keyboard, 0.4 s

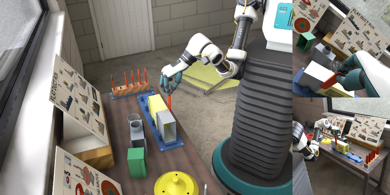R 44 527 809, -18 98 -8, -96 -19 -22, 0, tips 14 42 123, 24 51 125, 6 53 124, -10 43 56, -22 42 50. Base. Camera 1521, -6 56 83, 99 10 0

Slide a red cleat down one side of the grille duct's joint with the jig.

> a3 f36 s1 i1 l3
